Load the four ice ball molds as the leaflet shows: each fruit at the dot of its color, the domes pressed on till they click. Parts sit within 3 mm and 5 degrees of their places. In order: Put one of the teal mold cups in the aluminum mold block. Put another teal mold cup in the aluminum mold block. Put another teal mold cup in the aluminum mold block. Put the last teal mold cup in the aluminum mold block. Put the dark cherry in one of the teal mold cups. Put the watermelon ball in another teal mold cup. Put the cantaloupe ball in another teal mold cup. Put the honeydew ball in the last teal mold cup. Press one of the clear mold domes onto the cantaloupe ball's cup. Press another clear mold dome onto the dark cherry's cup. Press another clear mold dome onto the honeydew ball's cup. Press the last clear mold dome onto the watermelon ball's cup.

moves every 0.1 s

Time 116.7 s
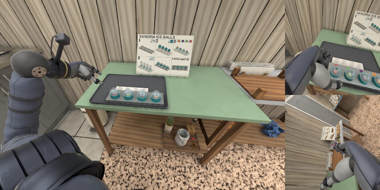C541 R627505255514493599595529489096t515488623i521606624m504606625r487607622l472604602e628565175 L453563354565572524535500406047t515496624i515411625m506457574r490460566l479461560e392596294 E534541

done
